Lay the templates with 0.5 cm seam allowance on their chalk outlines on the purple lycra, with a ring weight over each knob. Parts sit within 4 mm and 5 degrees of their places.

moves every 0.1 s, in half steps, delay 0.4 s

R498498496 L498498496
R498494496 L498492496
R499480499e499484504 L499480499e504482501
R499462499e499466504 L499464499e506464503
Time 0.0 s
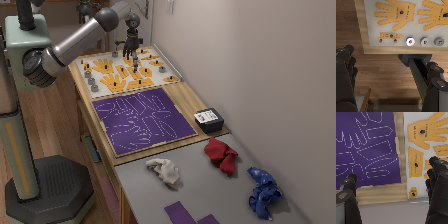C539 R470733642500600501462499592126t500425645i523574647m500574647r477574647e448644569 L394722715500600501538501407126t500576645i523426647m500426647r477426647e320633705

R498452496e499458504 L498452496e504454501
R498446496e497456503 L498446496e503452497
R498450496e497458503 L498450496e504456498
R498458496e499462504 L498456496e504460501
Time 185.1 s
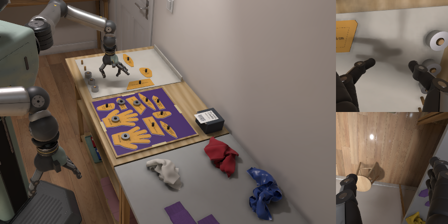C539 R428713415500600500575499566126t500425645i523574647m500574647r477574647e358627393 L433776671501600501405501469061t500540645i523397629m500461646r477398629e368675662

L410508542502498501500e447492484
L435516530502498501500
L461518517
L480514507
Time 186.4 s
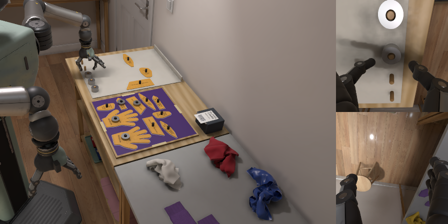C539 R428714415500600500575499566126t500425645i523574647m500574647r477574647e359627393 L396780688499600501406500465061t500540645i523397629m500462646r477398629e341673657

L498512499t500495500m500505500
Lt500495500m500505500
Lt500495500m500505500
Lt500495500m500499500
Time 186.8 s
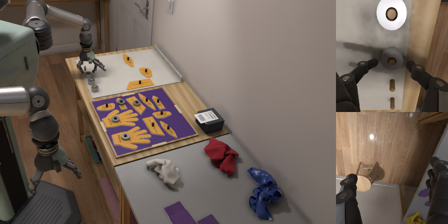C539 R429714415500600500575499566126t500425645i523574647m500574647r477574647e359627393 L397786689500600500407499464050t500535645i523397629m500467647r477398629e343676657

Lt500496499i500501501m500507498r500501501
Lt500491498i500505505m500515496r500504504
Lt500488496i500506505m500522493r500506505
Li500506505m500520494r500506505
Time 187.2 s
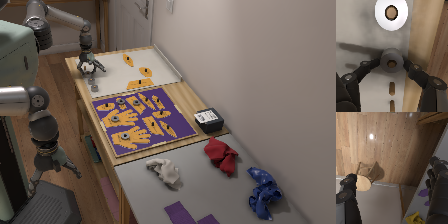C539 R428714414500600500575499566126t500425645i523574647m500574647r477574647e359627393 L397788689500600500406500465041t500530645i523397629m500472647r477398629e343676657

Lt500486496i500506505m500520494r500506505
Li500506505r500506505
Li500507505r500507505
L498496499
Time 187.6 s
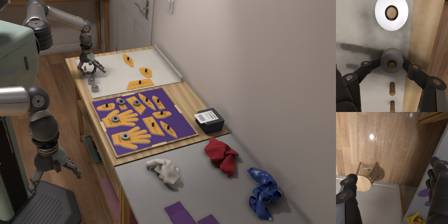C539 R428714415500600500575499566126t500425645i523574647m500574647r477574647e359627393 L397788689500600500406500465038t500529645i523401632m500473646r477400632e343676657

L498482499
L498464499i500504502r500504502
L503456495i500504502r500505503
L515454490i500504502r500505503
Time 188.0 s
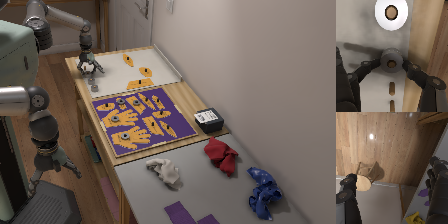C539 R428714415500600500575499566126t500425645i523574647m500574647r477574647e359627393 L397788689500600500406500465037t500528645i523408638m500473646r477408638e343676657

L543462476i500505502r500505502e516494504
L575474464e541510513
L598486456i500505502r500503501
L607494452i500504502r500504502
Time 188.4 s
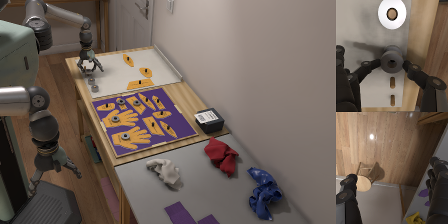C539 R428714415500600500575499566126t500425645i523574647m500574647r477574647e359627393 L397782688500600500406500465037t500528645i523414641m500473646r477413641e342673657

L610496447
L610498447e593512510
L607498448e596514505
L609496449
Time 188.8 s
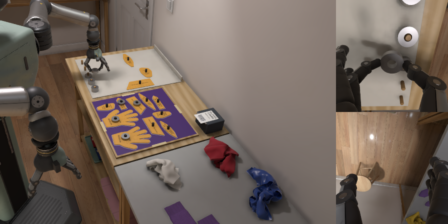C539 R428714414500600500575500566126t500425645i523574647m500574647r477574647e359627393 L412777682500600500407500465037t500528645i523419644m500473646r477419643e350674660

L609498449
L609496449
L609496449
L607496448
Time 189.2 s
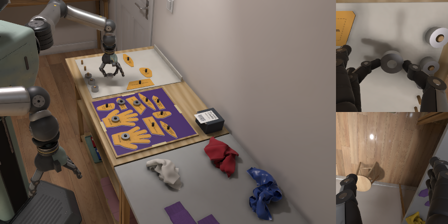C539 R429714415500600500575499566126t500425645i523574647m500574647r477574647e358627393 L437777671500600500407500464037t500528645i523422645m500473646r477422645e371676662

L607498448
L609496449e615490450
L606496449
L608494450
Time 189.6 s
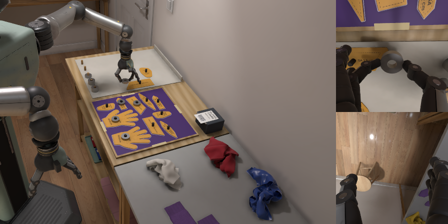C539 R429714415500600500575500566126t500425645i523574647m500574647r477574647e358627393 L462777659500600500407499464037t500528645i523422645m500473646r477422645e395675659

L597498453
L586496456
L564496467
L542496478
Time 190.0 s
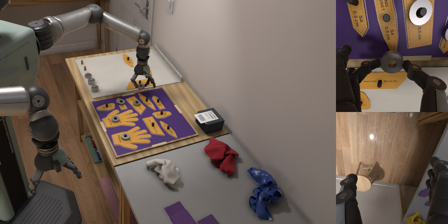C539 R429714415500600500575499566126t500425645i523574647m500574647r477574647e358627393 L487776648500600500407500464037t500528645i523422645m500473646r477422645e420673648

L520496488
hold
hold
hold
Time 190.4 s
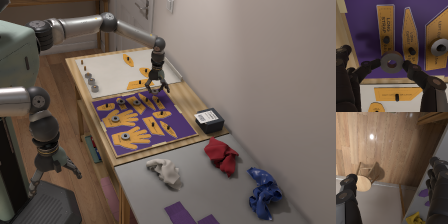C539 R429714414500600500575500566126t500425645i523574647m500574647r477574647e358627393 L506777639500600500407499465037t500528645i523422645m500473646r477422645e438675631

L500500491
L503506483
L505514480
L503518483
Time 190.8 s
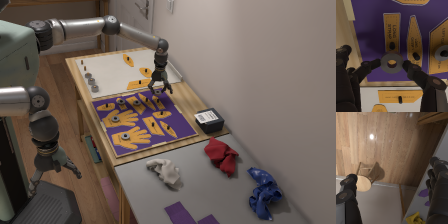C539 R428714415500600500575499566126t500425645i523574647m500574647r477574647e358627393 L509777638500600500407500464037t500528645i523422645m500473646r477422645e441676628

L500522488
L498524495
L497526498
L497526498e509514484
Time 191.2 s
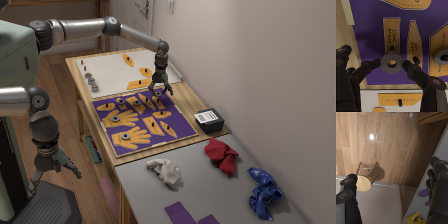C539 R428714414500600500575499566126t500425645i523574647m500574647r477574647e358627393 L510779635500600500407500465037t500528645i523422645m500473646r477422645e442677626

L497520498e509510484
L498510499
L497504498
hold
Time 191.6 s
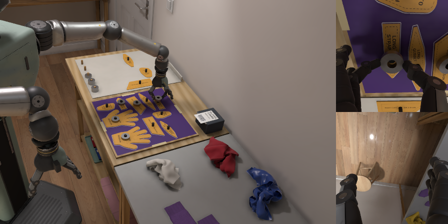C539 R428714415500600500575499566126t500425645i523574647m500574647r477574647e358627393 L511785634500600500407500464037t500528645i523422645m500473646r477422645e444681624

hold
hold
Lt500490497m500516496
Lt500497499m500505499
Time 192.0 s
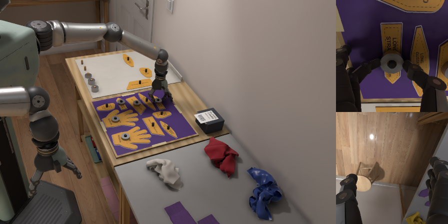C539 R429714414500600500575499566126t500425645i523574647m500574647r477574647e358627393 L511789634500600500407500464037t500528645i523422645m500473646r477422645e444682622

Lt500501500m500499500
hold
Lt500501500
Lt500501500m500500499
Lt500503500m500498500
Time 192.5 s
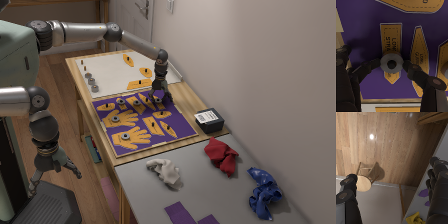C539 R428714415500600500575499566126t500425645i523574647m500574647r477574647e358627393 L511789634500600500407500464038t500528645i523422645m500473646r477422645e444682622

Lt500504500m500496500
Li500498499m500497500r500498499
Li500487493r500487493
Li500484491r500484491
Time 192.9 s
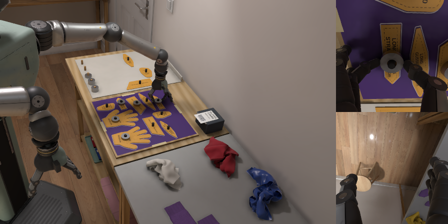C539 R428714414500600500575499566126t500425645i523574647m500574647r477574647e358627393 L511789634500600500407500465041t500530645i523422645m500471646r477422645e444682622

Li500484490r500484490
Li500488491r500487491
Li500491493r500491493
Li500494495r500494495
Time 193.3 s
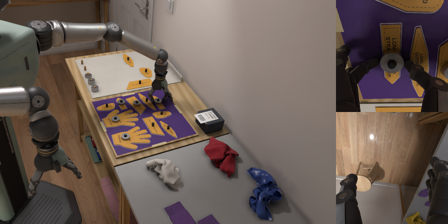C539 R428714414500600500575499566126t500425645i523574647m500574647r477574647e358627393 L511789634500600500407500464048t500533645i523419643m500468646r477419644e444682622

L498496499t500502500m500498500
L498482499t500506500m500495500
L494464499t500507500i500499499m500493500r500499499
L482454504
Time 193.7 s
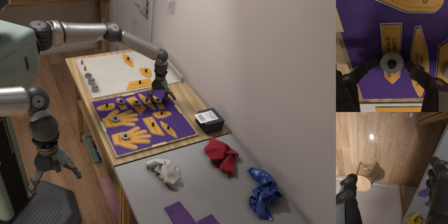C539 R428714414500600500575499566126t500425645i523574647m500574647r477574647e358627393 L511789634500600500407500464048t500534645i523401632m500468646r477401632e444682622

L464452512
L434462523
L405474534
L388484541
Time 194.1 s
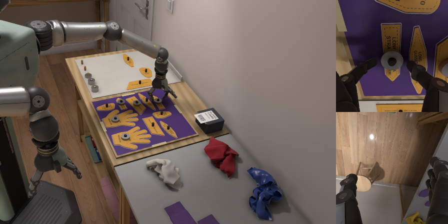C539 R429714414500600500575499566126t500425645i523574647m500574647r477574647e358627393 L511785634500600500406500465056t500538645i523398630m500464646r477398630e444680624

L382492539
L383496538
L385498539
L385498539
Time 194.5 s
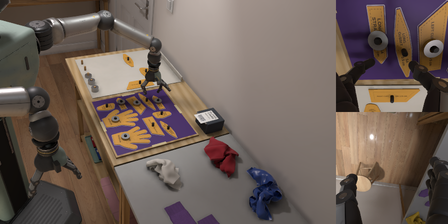C539 R428714414500600500575499566126t500425645i523574647m500574647r477574647e358627393 L498777639500600500406500465062t500540645i523398629m500461646r477397629e430674640

Re502500501 L385498539e388512536
L385498539
L383500538
L381498541
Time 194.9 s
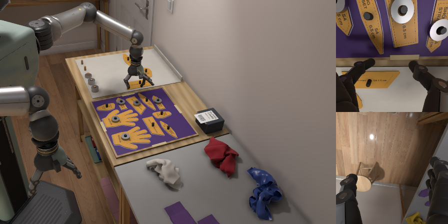C539 R428714415500600500575499566126t500425645i523574647m500574647r477574647e358627393 L472777648501600500406501465062t500540645i523398629m500461646r477397629e406674656

L384498540e385504500
L384498540
L387500538
L395502536
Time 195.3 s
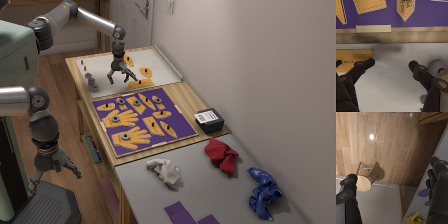C539 R428714415500600500575499566126t500425645i523574647m500574647r477574647e358627393 L447777656500600500406500465062t500541645i523398629m500461646r477397629e380675662

L410508530e424494480
L434516523
L460520514
L480512507
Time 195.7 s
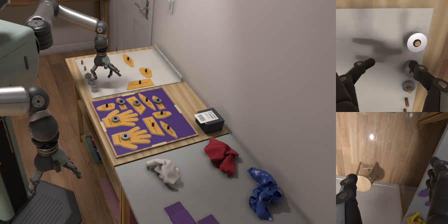C539 R428714415500600500575499566126t500425645i523574647m500574647r477574647e359626393 L421777665500600500406500465062t500541645i523398629m500461646r477397629e355674661

R498500499
L498498499
hold
L497500498t500498500m500502500e496508500
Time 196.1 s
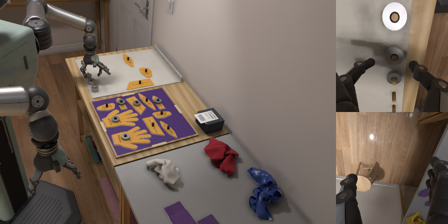C539 R428714414500600500575499566126t500425645i523574647m500574647r477574647e359626393 L406780671500600500406500465062t500541645i523398629m500461646r477397629e343674657

L497510498t500495500m500505500
L499520497
L499526497t500495500m500505500
L498528499t500495500m500505500
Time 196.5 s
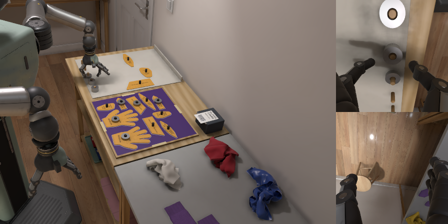C539 R428714415500600500575499566126t500425645i523574647m500574647r477574647e359626393 L406781671500600500406500465062t500541645i523398629m500461646r477397629e343674657

L498520499t500495500m500505500
L497512498t500495500m500504500
Lt500495500m500505500
Lt500495500
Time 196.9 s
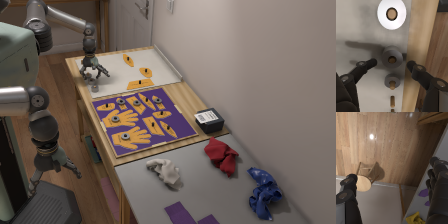C539 R428714414500600500575499566126t500425645i523574647m500574647r477574647e358628393 L405785671500600500406500465053t500536645i523398629m500465646r477397629e344676658

Lt500495500m500504500
Lt500497499m500504499
Lt500493498i500504504m500512497r500504503
Lt500489496i500506505m500519494r500506505
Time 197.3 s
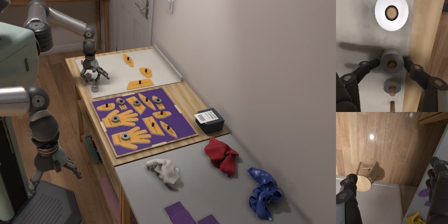C539 R428714415500600500575500566126t500425645i523574647m500574647r477574647e358628393 L405789671500600500406500465043t500531645i523398629m500471646r477397629e345677658

Lt500488496i500506505m500520494r500506505
L498498499t500487496i500506505m500520494r500506505
Lt500487497i500506505r500506505
Li500507505r500507505
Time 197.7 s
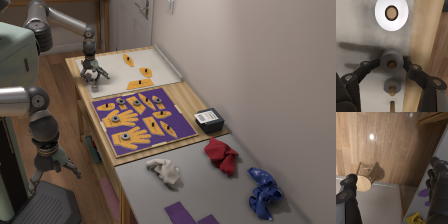C539 R428714414500600500575499566126t500425645i523574647m500574647r477574647e358628393 L405789671500600500406500465039t500529645i523398630m500472646r477399630e345677658

L498496499r500507504
L498482499
L498464499i500504503r500506503
L503454495i500505503r500507504
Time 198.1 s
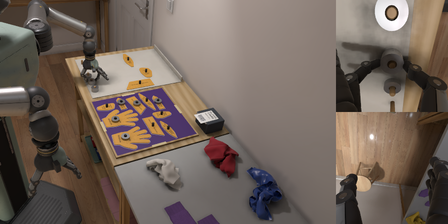C539 R428714415500600500575499566126t500425645i523574647m500574647r477574647e358628393 L405789671500600500406500465037t500528644i523405636m500473646r477406636e345677658

L513452489i500504502r500507504e500488500
L542462473i500501500r500506503e526502507
L574474457i500501501e561504518
L596488446i500503502e592486524
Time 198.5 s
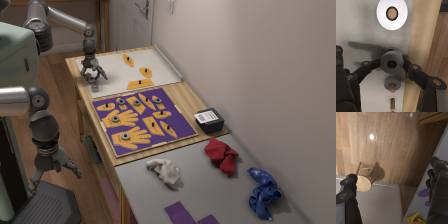C539 R428714415500600500575500566126t500425645i523574647m500574647r477574647e358628393 L406785671500600500406500465037t500528645i523411640m500473646r477413641e344676658

L605496439i500502501r500502500
L606498438i500498499
L606496438i500499499
L603496438
